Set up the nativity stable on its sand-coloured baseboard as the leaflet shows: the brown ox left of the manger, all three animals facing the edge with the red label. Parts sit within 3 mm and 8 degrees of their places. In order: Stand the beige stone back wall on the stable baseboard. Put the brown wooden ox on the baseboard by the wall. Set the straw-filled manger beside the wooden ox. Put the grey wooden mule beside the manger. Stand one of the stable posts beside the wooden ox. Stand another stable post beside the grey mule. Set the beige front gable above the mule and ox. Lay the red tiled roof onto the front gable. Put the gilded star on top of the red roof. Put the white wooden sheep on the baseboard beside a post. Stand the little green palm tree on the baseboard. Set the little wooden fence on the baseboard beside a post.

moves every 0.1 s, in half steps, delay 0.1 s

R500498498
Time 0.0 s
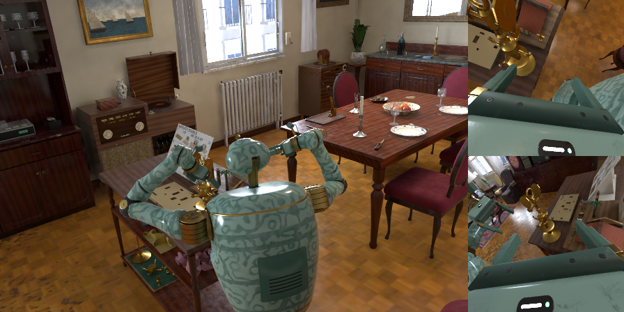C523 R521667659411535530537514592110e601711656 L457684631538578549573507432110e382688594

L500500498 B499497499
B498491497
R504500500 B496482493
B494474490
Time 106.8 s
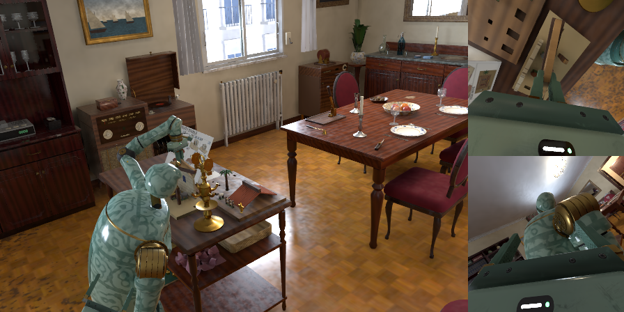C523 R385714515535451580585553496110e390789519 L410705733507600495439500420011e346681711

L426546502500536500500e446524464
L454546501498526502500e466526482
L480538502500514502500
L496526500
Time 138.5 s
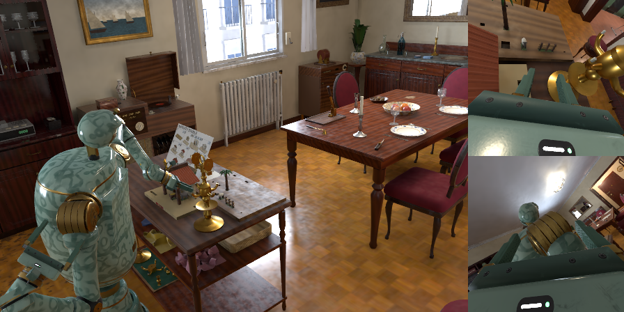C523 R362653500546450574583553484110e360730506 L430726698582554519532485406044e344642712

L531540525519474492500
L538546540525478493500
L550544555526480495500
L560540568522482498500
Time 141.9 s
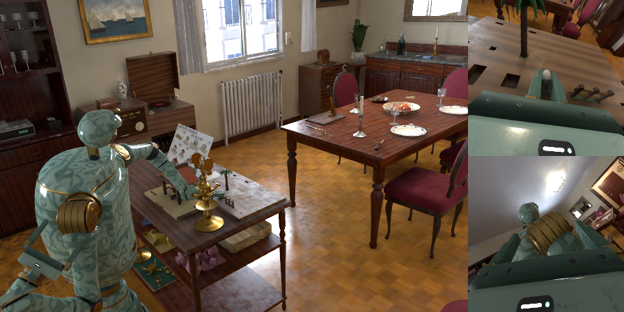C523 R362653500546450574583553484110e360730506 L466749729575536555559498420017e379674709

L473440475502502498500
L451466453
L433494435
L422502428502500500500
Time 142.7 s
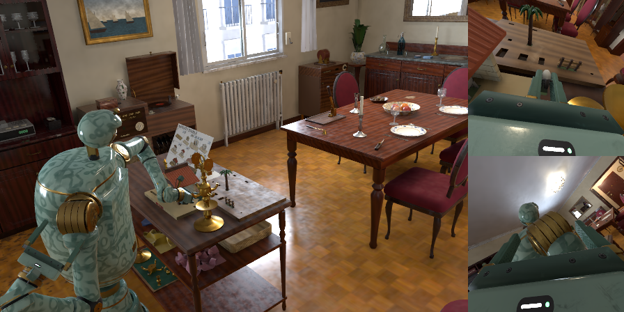C523 R362653499546450574583553484110e360730506 L439740706575536556560499420017e367667713

L393502479
L391500498500500498500
L393500513
L395500529
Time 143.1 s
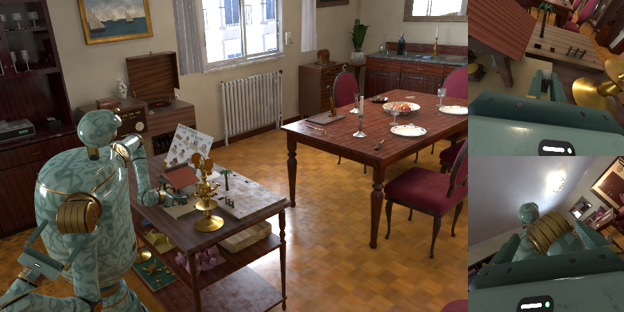C523 R362653499546450574583553484110e360730506 L413740703575536556560498420017e359662714

L398498543
L405498556
Re500500498 L413500568e474464499
L422502577
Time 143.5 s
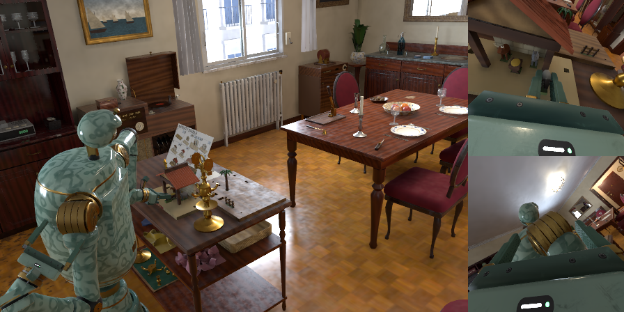C523 R362653499546450574583553484110e360730506 L392740715575536556560499420017e353654714

L431502584
L435504589
L442506595
L450510598
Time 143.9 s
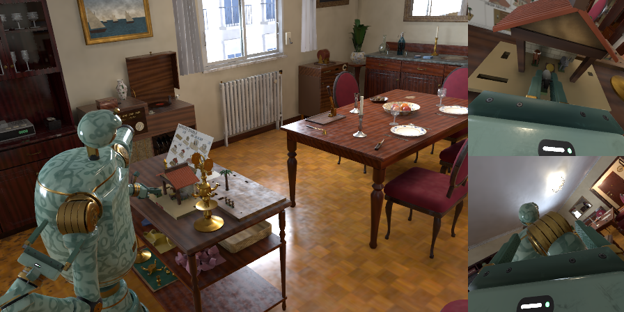C523 R362653499546450574583553484110e360730505 L378741735575536555560498420017e351651714

L462512601
L483512604
L505514604
L531516599500496502500
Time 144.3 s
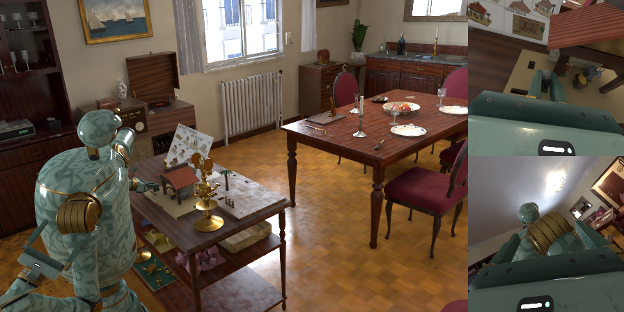C523 R362653499546450574583553484110e360730505 L373744755575536555560498420017e352655714

L550516589
L547512565
L536508540
L522504520502498500500
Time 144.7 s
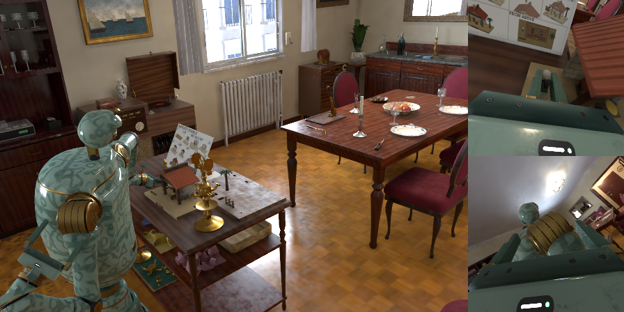C523 R362653500546450574583553484110e360730505 L382747772574536556561499421017e355660714

L511502507
L506502501
hold
L500500500
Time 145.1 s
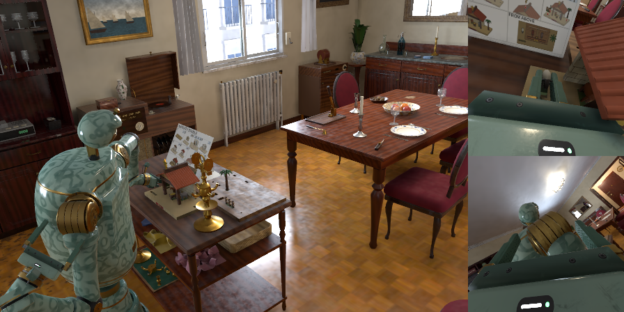C523 R362653500546450574583553484110e360730505 L384747774574536557561499421017e356662714

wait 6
L502500500
hold
hold
L500498498
hold
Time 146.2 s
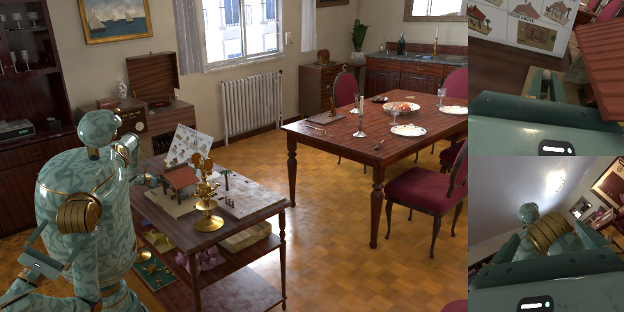C523 R362653500546450574583553484110e360730506 L385747774574536557561499421017e356662714

hold
L502502498498500500500
L505504493498502500500
L504508496498502500500
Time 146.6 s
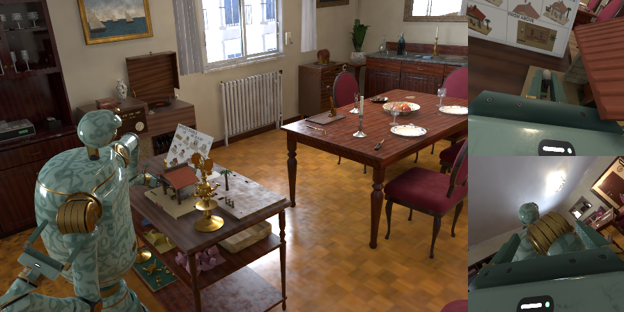C523 R362653500546450574583553484110e360730506 L385747773574536557561499421017e356662714

L502510498
L500508500
L498506500
hold
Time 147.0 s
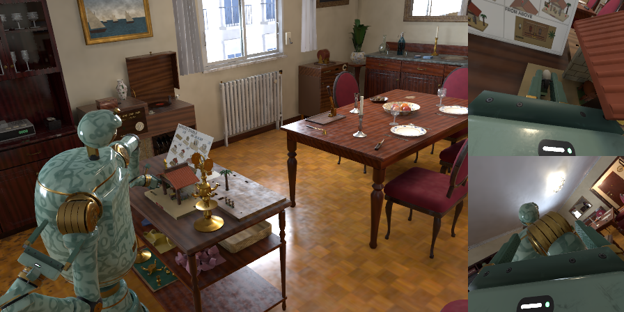C523 R362653500546450574583553484110e360730506 L385749773574536556561498420017e357664713

L500502500
L500504500
hold
L500506498
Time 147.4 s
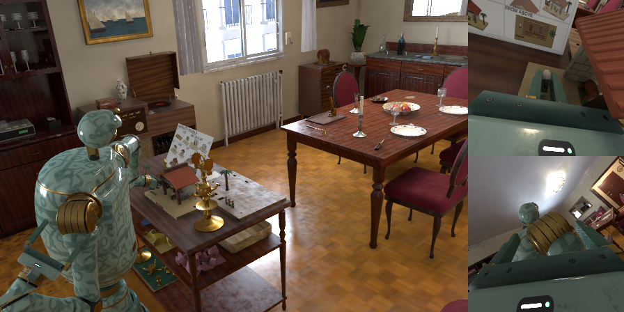C523 R362653499546450574583553484110e360730506 L385750773574536556561498421017e357665713

L500510498
L500512498
L500512498
L502510498
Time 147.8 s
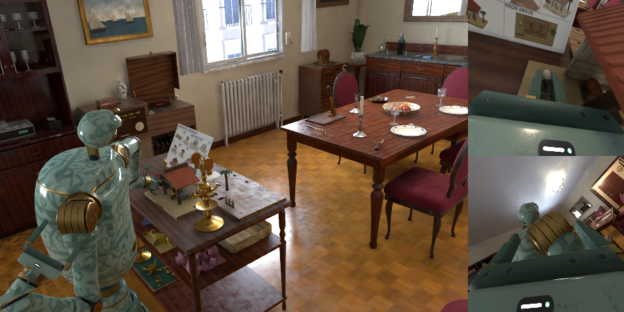C523 R362653500546450574583553484110e360730506 L385752773574536556561498421017e357667713

L502508498
hold
hold
L500500500500500500500
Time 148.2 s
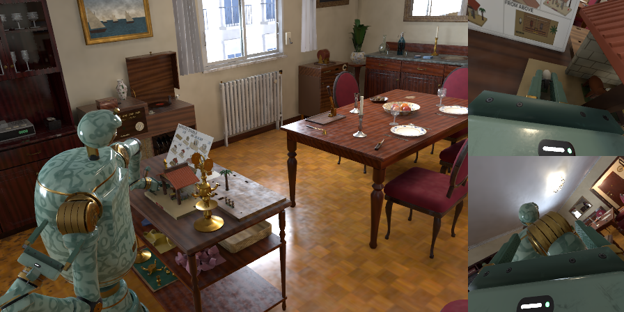C523 R362653499546450574583553484110e360730506 L385753773574536556561499421017e358669713

hold
hold
hold
L500500500500500500514
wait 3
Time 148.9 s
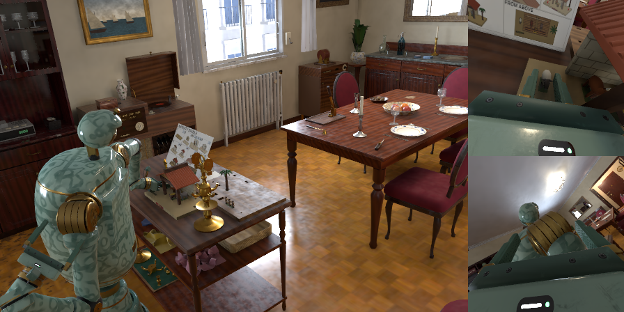C523 R362653500546450574583553484110e360730505 L385754773574536556561499421031e358669713

L491496493
L471490477
L451486457
L441482436498502498500
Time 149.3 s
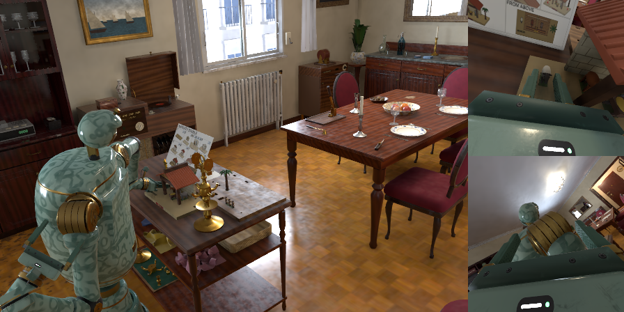C523 R362653500546450574583553484110e360730506 L381752769574536557561499421031e357667713

L449480419498502496500
L476478406499502494500
L507478401499502490500
L534480402497502486500
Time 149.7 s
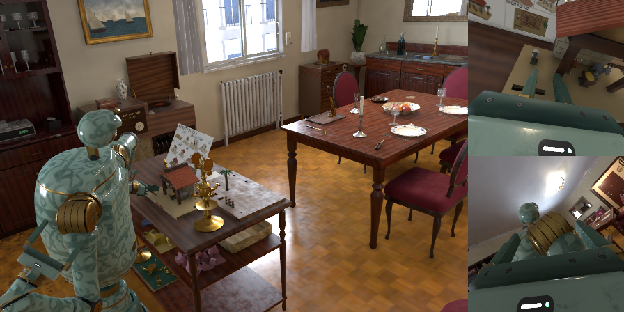C523 R362653499546450574583553484110e360730506 L374748748576534555560495420031e354660714

L550482404494502485511
L560486407494502483500
L567488410496504482500
L571490414496504482500
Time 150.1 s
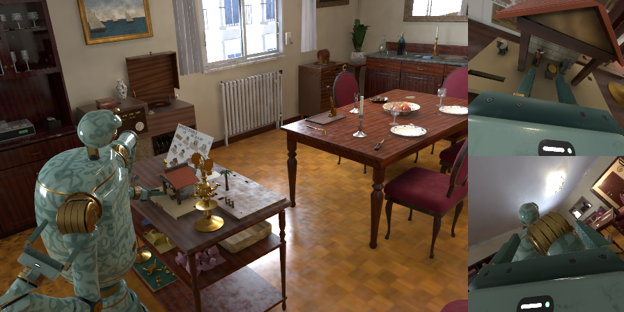C523 R362653499546450574583553484110e360730506 L386744728580527554559486420042e355660714

L573494416494502485500
L574496420497502486500
L580500425497502490500
L588502436
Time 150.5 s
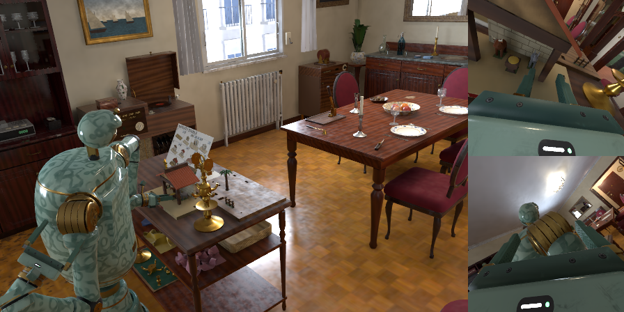C523 R362653499546450574583553484110e360730506 L400743712582521552556478420042e357665713

L594504454500500498500
L600506475500500502500
L604508493503500506500
L605510507503498510500
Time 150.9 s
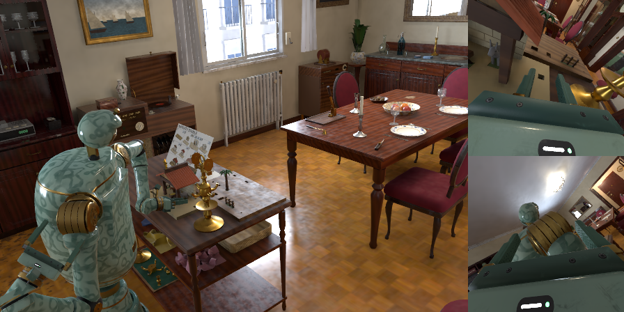C523 R362653499546450574583553484110e360730505 L421744704582521553557478420042e363671712

L601512523503498514500
L593514540504498516500
L585514557504494516500e534496496
L572514575502484516500
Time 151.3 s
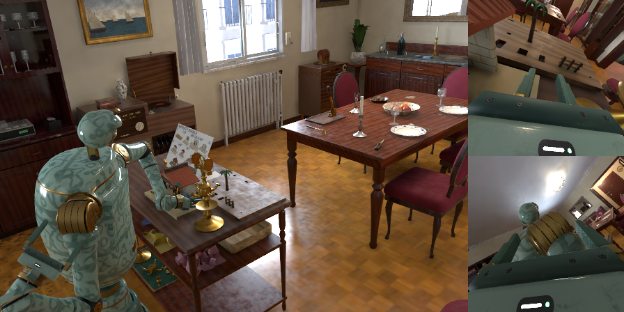C523 R362653499546450574583553484110e360730505 L443747710579527555560487421042e369673711

L564512588502476516500
L556512593501474514500
L552508595503472510500
L549504597503470508500
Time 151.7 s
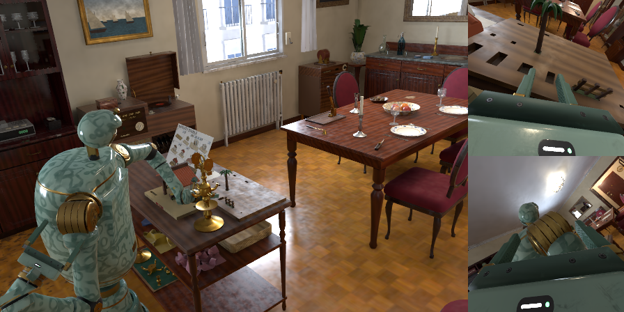C523 R362653499546450574583553484110e361730506 L458750729565533568573495432042e377675709

L544500588501472506500
L533498565500480502500
L521500542500488500500
L509500523
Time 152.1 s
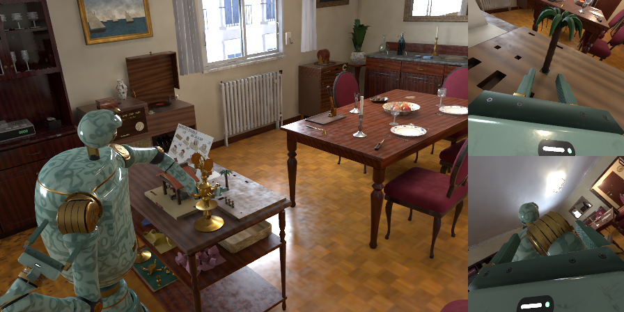C523 R362653499546450574583553484110e361730506 L467750746551535578584497446042e388680704

L503500512
hold
hold
hold
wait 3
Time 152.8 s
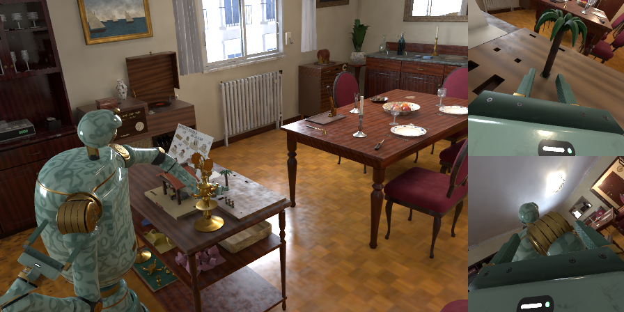C523 R362653499546450574583553484110e361730506 L468750747551535579585497447042e388680704

L512504517500498502500
L522508534
L524510534
L519506524
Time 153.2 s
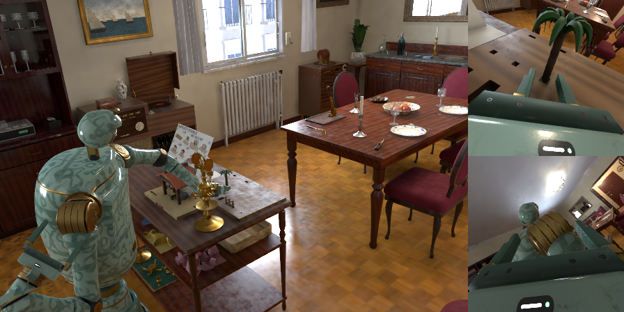C523 R362653499546450574583553484110e361730506 L471752752550535579585498448042e391681702

L511502513
hold
L500500500
L500500500500500500460
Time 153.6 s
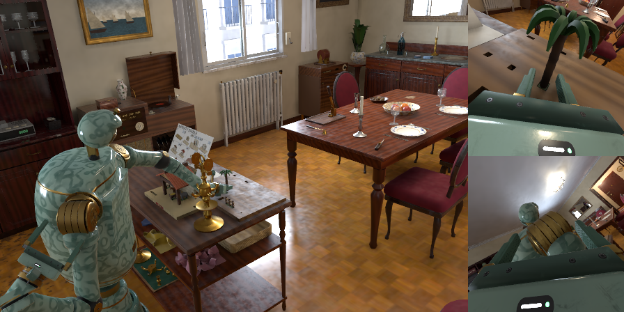C523 R362653499546450574583553484110e361730506 L473752754550535579585498448042e394683699

L500500500500500502460
L500498500500500502476
hold
L498496500
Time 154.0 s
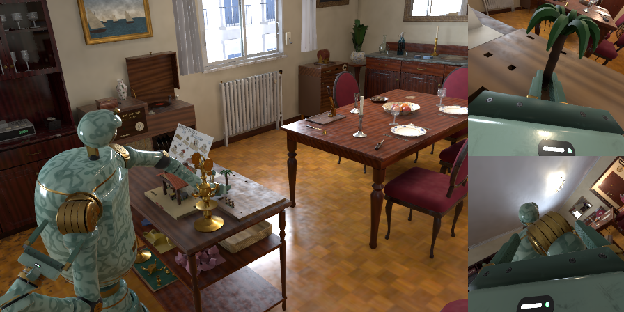C523 R362653499546450574583553484110e361730506 L473752755549536579585499448015e394683699

L498476500e495478513
L500454498
L499448492504504500500
L498456482510512499500
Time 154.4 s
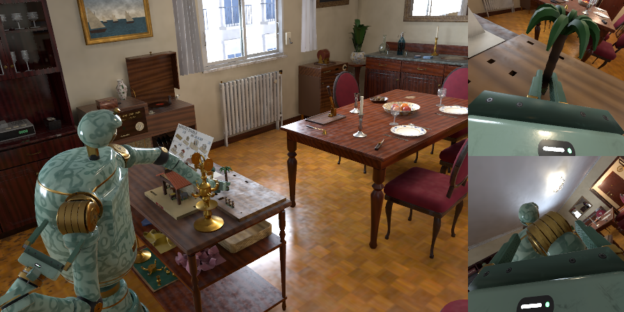C523 R362653499546450574583553484110e361730506 L473745754551535579584499446015e391677703

L492480463518518498500
L484506443522524500500
L468512427520526502500
L451508419516522502500
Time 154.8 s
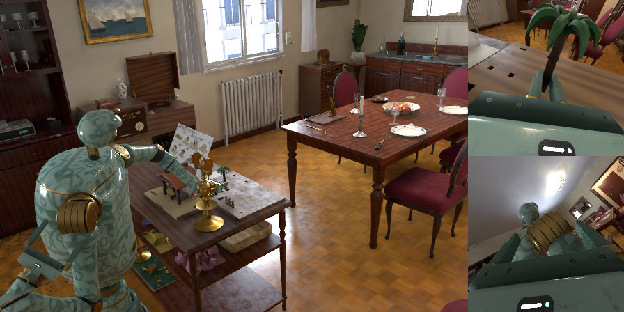C523 R362653500546450574583553484110e361730506 L470743744561525575576507436015e387677705

L437502418512514503500
L430498425506504503500
L422494432498494504500
L419492436492486503500
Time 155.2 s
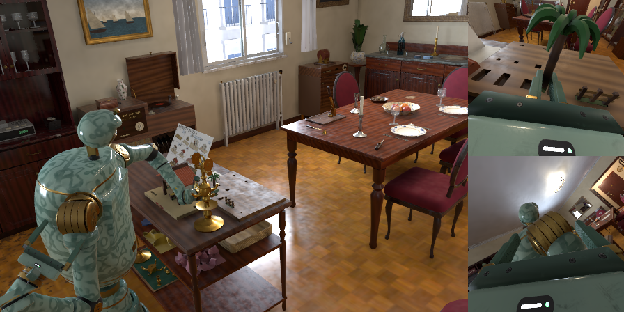C523 R362653500546450574583553484110e361730506 L456743727566522572571513431015e379676708

L417496436486482501500e483494506
L415502439484478498500e490502501
L415514441481476494500
L422524450481478494500
